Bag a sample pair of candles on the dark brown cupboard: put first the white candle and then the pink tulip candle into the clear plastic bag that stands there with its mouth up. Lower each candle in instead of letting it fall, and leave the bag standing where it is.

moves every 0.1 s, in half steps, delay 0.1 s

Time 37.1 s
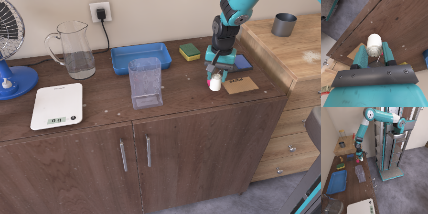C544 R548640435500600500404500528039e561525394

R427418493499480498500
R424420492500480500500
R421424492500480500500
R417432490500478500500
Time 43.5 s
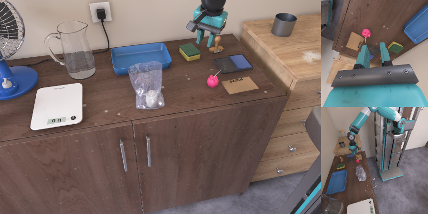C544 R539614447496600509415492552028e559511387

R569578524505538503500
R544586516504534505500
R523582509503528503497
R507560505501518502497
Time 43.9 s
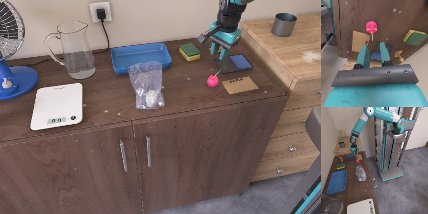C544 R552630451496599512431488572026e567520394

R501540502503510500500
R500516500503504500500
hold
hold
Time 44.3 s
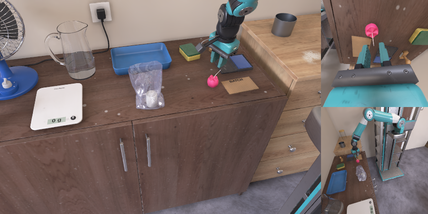C544 R552637452496599514436487576025e566527397

hold
R501506502
R501514502
R501526502
R500536503
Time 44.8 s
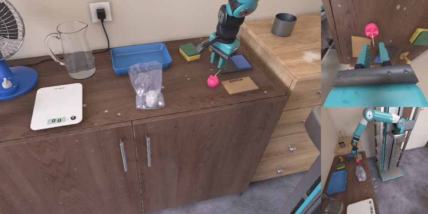C544 R553638452496599514436487576025e566528397

R501542504
R501542504
R501538502
R498536501
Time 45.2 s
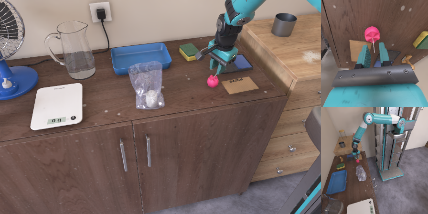C544 R553646453496599514436487576025e566536399

R498526501
R500520500
hold
hold
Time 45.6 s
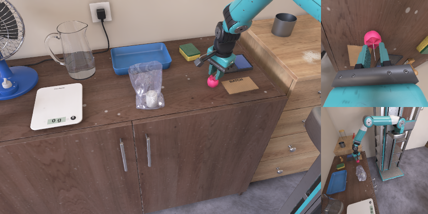C544 R553652453496599514436487576025e566541400

hold
R500500500500500500475
hold
hold
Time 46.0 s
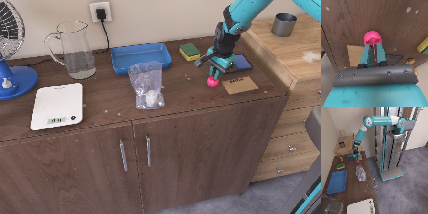C544 R553653453496599514436487576005e566541400

hold
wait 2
R499488498
R497472497
R491448495500498500500
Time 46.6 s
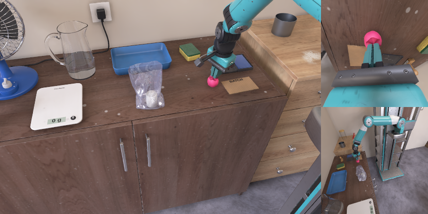C544 R553651453496599514436487576003e566541400

R480430491499494498500
R460420486499480498500
R442422480499468498500
R427426477497460500500
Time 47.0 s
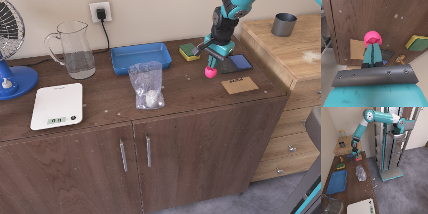C544 R547637450496599513429488570003e564529397

R421430477497458500500
R421434477499460498500
R420434475499460498500
R417440475497460497500
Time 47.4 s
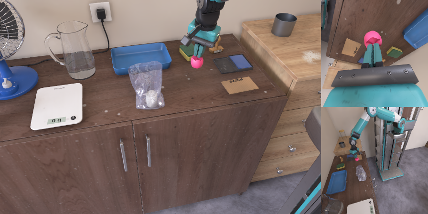C544 R531622445493599510412489546003e557519390

R414446474497460500500
R410456473497460500500
R411464470499458498500
R405474469499458498500
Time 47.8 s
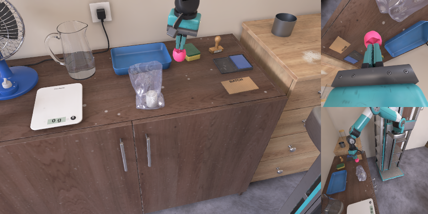C544 R513612440492599507402491519003e549514384

R406482471499462498500
R413492473497464500500
R424496474499470498500
R448500483500478500500
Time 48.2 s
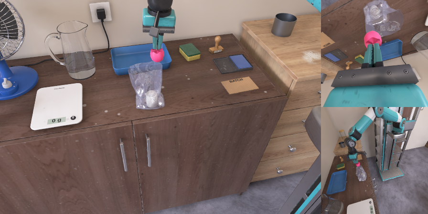C544 R494609434492600503401492492003e540517380

R464500488500486500500
R486500496
hold
hold
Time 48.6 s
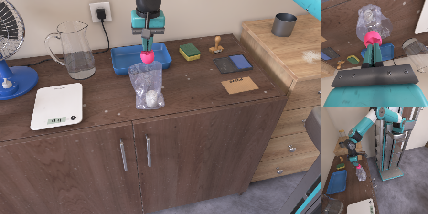C544 R488609432492600502402493483003e535520379

hold
R500506500
R500516500
R500534500
R500546500
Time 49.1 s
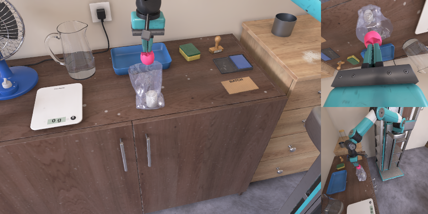C544 R488610432492600502402492484003e535522379

R502556499
R500558497
R504562492
R504558486
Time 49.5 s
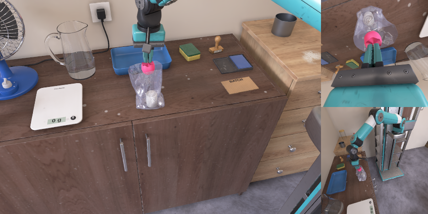C544 R488621432492600502402492484003e534528381

R504552483
R504546483
R504536489
R503530495
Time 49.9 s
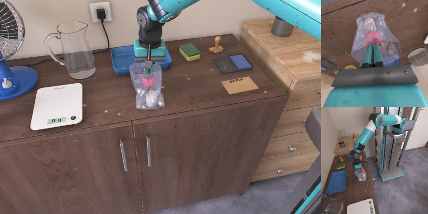C544 R488632429492600502402492484003e532534381

R500522500
R500518500
R500510500
R500502500500500500513
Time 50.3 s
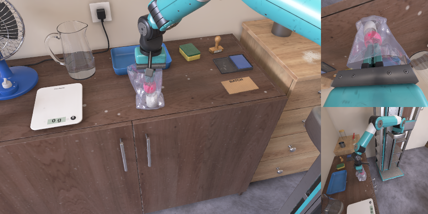C544 R489638428492600502402492484003e532537382

hold
hold
R502500499
hold
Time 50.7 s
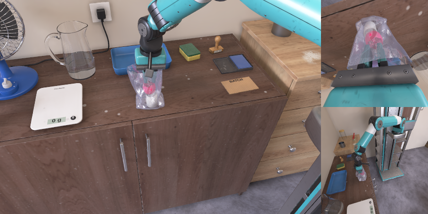C544 R489638428492600502402492484016e532538382

hold
hold
R500490500
R500478500
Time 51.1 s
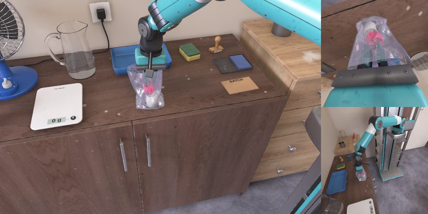C544 R489638428492600502402492484016e532538382

R500458500
R500444500
R500432500501500502500
R500430500503500503515
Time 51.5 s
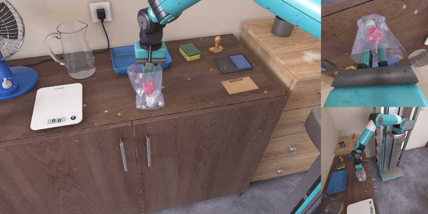C544 R489630428492600502402492484016e532532381

R498434501512500508500
R497442503519500513524
R502454499521500516500
R508458494522502518517
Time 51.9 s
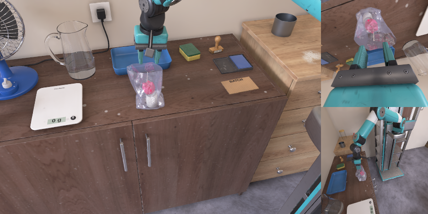C544 R488617428486599510402488483045e535519377

R518458480525502518500
R524458470526502520516
R532458463528502521500
R534464462528502521511
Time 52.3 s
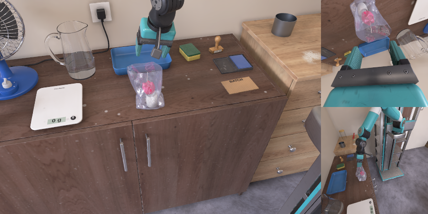C544 R492608425473593527404478481079e539505371

R529472466525502518500
R526476471521502516504
R516484482514500511500
R510490490508500506500
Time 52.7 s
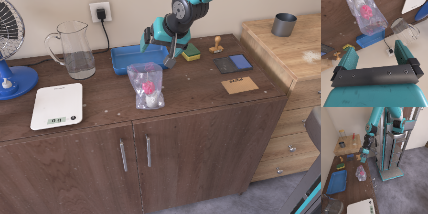C544 R498602418462582543408469478094e544495365

R503496495
hold
hold
hold
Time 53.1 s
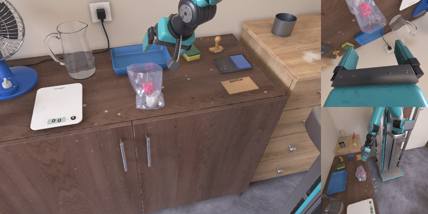C544 R499600416460579546409467476094e545493364

hold
hold
hold
hold
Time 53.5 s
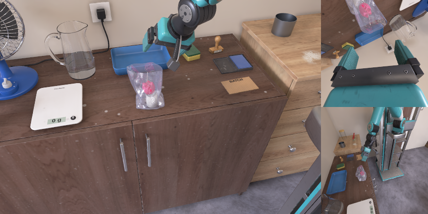C544 R499601416460579546409467476094e545493364

hold
hold
hold
hold
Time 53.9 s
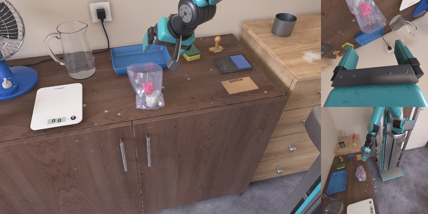C544 R499601416460579546409467476094e545493364

done
